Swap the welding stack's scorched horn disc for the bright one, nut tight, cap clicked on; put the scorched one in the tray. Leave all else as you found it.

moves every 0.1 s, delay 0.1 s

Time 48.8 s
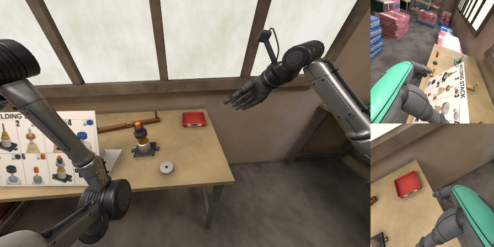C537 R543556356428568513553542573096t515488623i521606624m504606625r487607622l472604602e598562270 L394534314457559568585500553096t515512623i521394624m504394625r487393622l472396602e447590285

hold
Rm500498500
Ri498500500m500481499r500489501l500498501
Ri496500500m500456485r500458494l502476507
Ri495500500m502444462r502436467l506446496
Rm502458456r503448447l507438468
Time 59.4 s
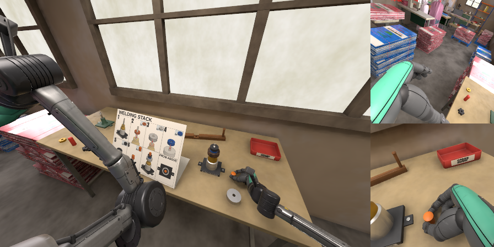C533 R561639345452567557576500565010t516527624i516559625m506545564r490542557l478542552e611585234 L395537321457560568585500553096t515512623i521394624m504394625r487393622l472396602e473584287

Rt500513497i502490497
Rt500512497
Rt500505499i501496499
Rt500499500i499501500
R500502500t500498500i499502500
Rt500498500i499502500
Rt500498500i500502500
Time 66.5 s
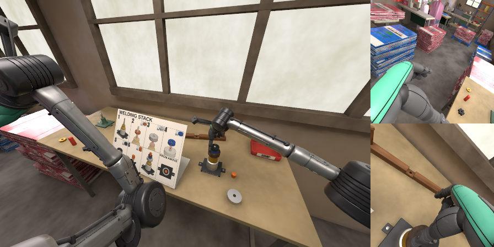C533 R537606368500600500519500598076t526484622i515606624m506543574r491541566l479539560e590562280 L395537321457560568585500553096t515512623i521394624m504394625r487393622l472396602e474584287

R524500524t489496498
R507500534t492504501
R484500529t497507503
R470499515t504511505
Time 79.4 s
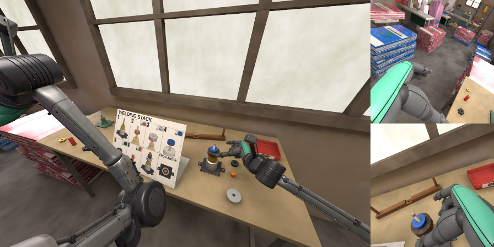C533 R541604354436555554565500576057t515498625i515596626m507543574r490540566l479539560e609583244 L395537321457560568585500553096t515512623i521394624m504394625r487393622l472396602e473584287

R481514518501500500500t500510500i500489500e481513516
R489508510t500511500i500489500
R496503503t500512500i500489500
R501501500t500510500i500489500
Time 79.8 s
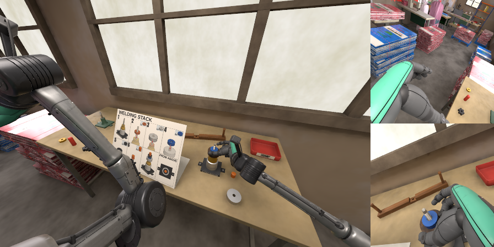C534 R536608359436554554565500576036t515511625i515581626m507543574r490540566l479539560e604586248 L395537321457560568585500553096t515512623i521394624m504394625r487393622l472396602e473584287

R501503499t500510500i500488500
Rt500509500i500488500
Rt500509500i500487500
Rt500498500i501487500
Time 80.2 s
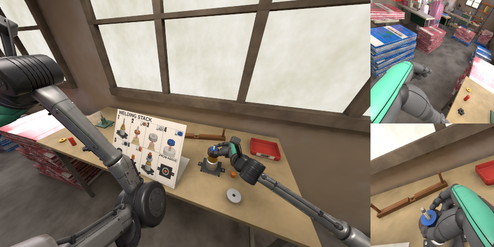C533 R536609358436554554565500576021t515520625i515568626m507543574r490540566l479539560e604586247 L395537321457560568585500553096t515512623i521394624m504394625r487393622l472396602e473584287

R500498500t500502499i500497499
R500488500t500509498i501493497m500500498r500501498l500500498
R499475500t501516497i501491496m500500497r500500497
R500467500t501513498l501500497
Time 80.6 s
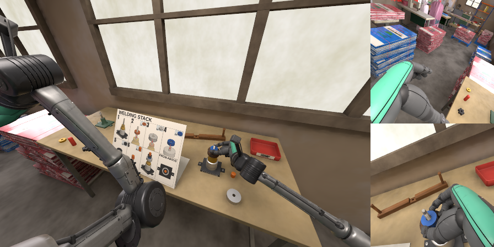C534 R536605359436554555565500576020t515520624i515566625m507543573r490540564l479539558e605585248 L395537321457560568585500553096t515512623i521394624m504394625r487393622l472396602e473584287

R502468499m500500497r500500497
R514478499499502500500m500500497r500500497l501501497
R528490498500504500500m500500497r500500497e514488491
R541505498500505500500t501512498i502489497m500500497r500500497l500500498e518488482
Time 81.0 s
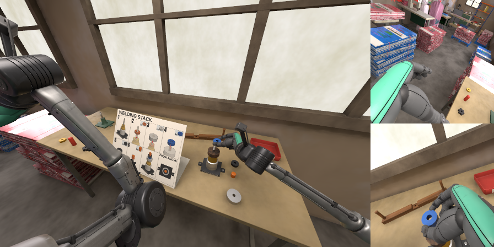C533 R542596358438555556567500574019t515521624i515567625m507543569r491540561l479540555e609581248 L395537321457560568585500553096t515512623i521394624m504394625r487393622l472396602e473584287

R547513497500505500500m500500497r500500497l500500498e519489478
R549521497500505500500m500500497l500500498e516491477
R546526497500504500500
R543531498500503500500m500500497r499501498l500501499
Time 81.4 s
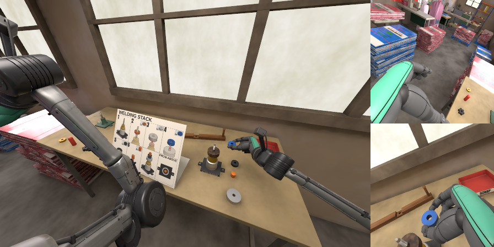C533 R562605357442555560572500570019t515521624i516566625m507543565r491540558l479540553e615577239 L395537321457560568585500553096t515512623i521394624m504394625r487393622l472396602e473584287

R539535498500503500500
R532539498500504500500
R525542499500504500500m500501499r500502499l500501499
R517540499500503500500
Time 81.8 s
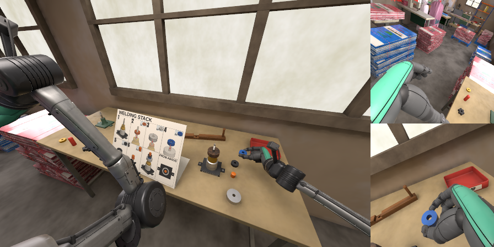C533 R574618357444555562574500567019t515521624i516566625m507544563r490541557l478541552e615580233 L395537321457560568585500553096t515512623i521394624m504394625r487393622l472396602e473584287

R511535499500502500500e491514497
R506528499500502500500e492512499
R504521500
R502511500
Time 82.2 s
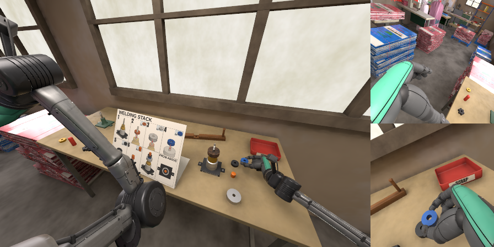C534 R577630356445555564576500565020t515521624i516566625m507544563r490542556l478542551e612585232 L395537321457560568585500553096t515512623i521394624m504394625r487393622l472396602e473584287

R501504500
hold
hold
Rt502512498m500501500r500501500
R493501505
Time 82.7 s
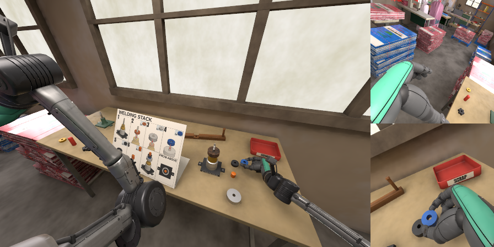C534 R578631356446555564576500565020t515521624i516566625m507545563r490542556l478542551e611585232 L395536321457560568585500553096t515512623i521394624m504394625r487393622l472396602e473584287

R482505513
R477511517
R480516515
R489514509
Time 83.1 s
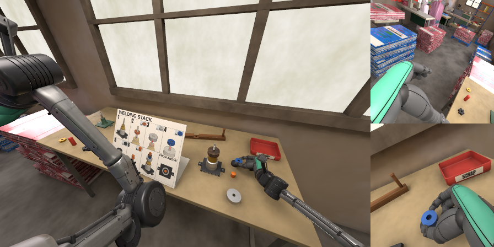C534 R570637362445555564576500565020t516521624i516566625m507545563r490543556l478542551e605591238 L395537321457560568585500553096t515512623i521394624m504394625r487393622l472396602e473584287

R495508503
hold
hold
hold
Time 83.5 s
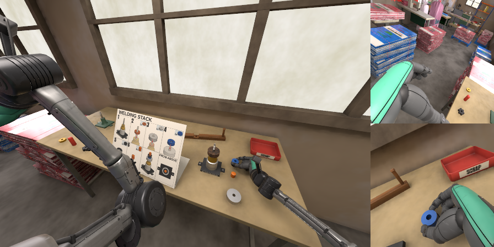C534 R569637363446555564576500565020t516521624i516566625m507545563r490543556l478542551e603592239 L395537321457560568585500553096t515512623i521394624m504394625r487393622l472396602e473584287

Rt500509498i500492498
R500501500t500503499i500497499
Rt500499500i500501500
Rt500499500i501501500
Rt500498500i501502500
R501498499t500497500i500502500
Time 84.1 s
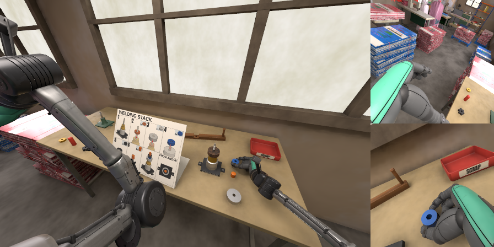C534 R569638363446555564576500565023t516519624i516568625m507545563r490543556l478541551e603592239 L395537321457560568585500553096t515512623i521394624m504394625r487393622l472396602e473584287

R506491493t500495500i500507500m500499502r500499501l500499501
R511481486t499490500i499513500m500499505r500500503l501498503
R511468484499499499500t499486500i499517500m500500506r500499504l501498505e527475489
R505459485497498497500t499484500i499519500m500500506r500497505l500500504e529468494
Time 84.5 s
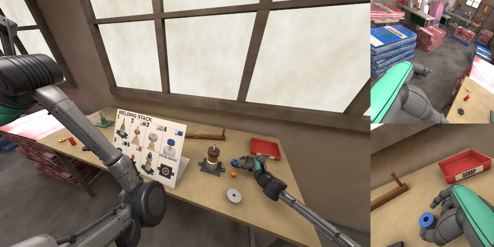C534 R572631358446555563576500565038t515510624i515581625m507544567r490542559l479540554e609588235 L395537321457560568585500553096t515512623i521394624m504394625r487393622l472396602e473584287

R494453490496497496500t500483500i500518500m499500506r500497504l500500503e524467501
R482453492494496495500t500483499i500517499m499499505r500498504
R471456495494496495500i500513498r500500502l500500502
R463462494493495494500r500500502l500500502
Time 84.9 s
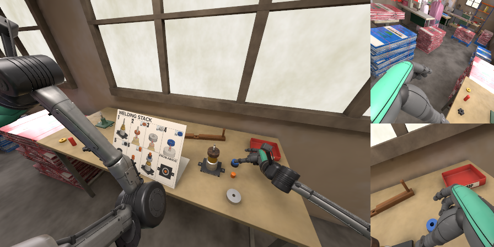C533 R565612355447564556573500568071t515489623i515605624m506544574r490540564l478540557e616577237 L395537321457560568585500553096t515512623i521394624m504394625r487393622l472396602e473584287

R457470495493495494500r500500502
R456476497494495493500r500500502
R458484498494496494500r500501501l501500501e485503529
R463490500494496494500
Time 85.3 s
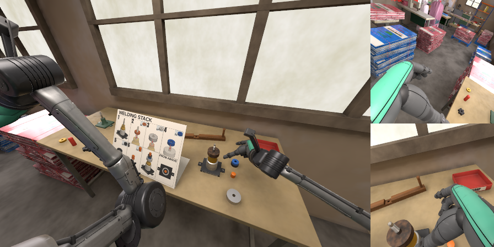C533 R550604353450572549569500572072t515488623i515606624m506544574r490540566l479540559e612578247 L395537321457560568585500553096t515512623i521394624m504394625r487393622l472396602e473584287

R471496502495496494500l500499501
R478500503495496495500
R488502502
R496500500499499499500
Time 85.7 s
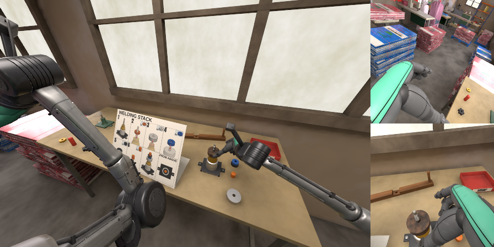C533 R541604354452578541566500575072t515487623i515606624m506544574r490540566l478539560e606579254 L395537321457560568585500553096t515512623i521394624m504394625r487393622l472396602e473584287

hold
hold
hold
R494510506t500505502i500495502
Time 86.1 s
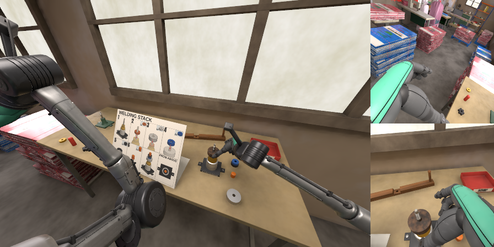C533 R541604354453578541566500575072t515487623i515606624m506544574r490540566l478539560e606579254 L395537321457560568585500553096t515512623i521394624m504394625r487393622l472396602e473584287

R488520511t500511502i500489502
R485523512t500511501i500489501
R488518510t500512500i500489500
R494510506i500489500
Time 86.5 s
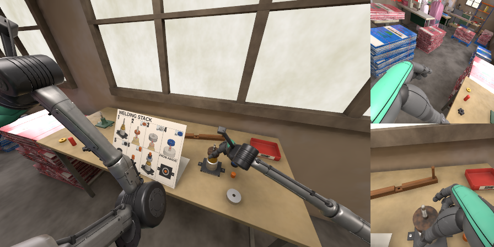C534 R536611358453578541566500575054t515499626i515593625m506544574r490540566l478539560e601582257 L395537321457560568585500553096t515512623i521394624m504394625r487393622l472396602e473584287

R498504502i500488500
Rt500503498i500488500
Rt500508500i500489500
Rt500512500i500488500
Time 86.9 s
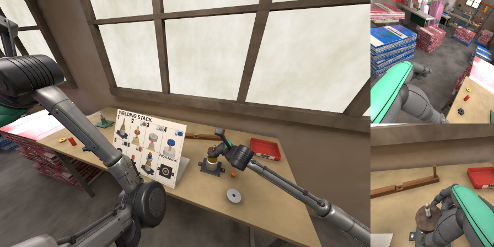C533 R536613358453578541566500575040t515506624i515579625m506544574r490540566l478539560e600583257 L395537321457560568585500553096t515512623i521394624m504394625r487393622l472396602e473584287

Rt500512500i500501500
Rt499500500i500498500
R500498499t500510499i501486497m500500499r500500499l501501499
R500488500t501521497i503472494m501500497r500500497l501500497e503494504
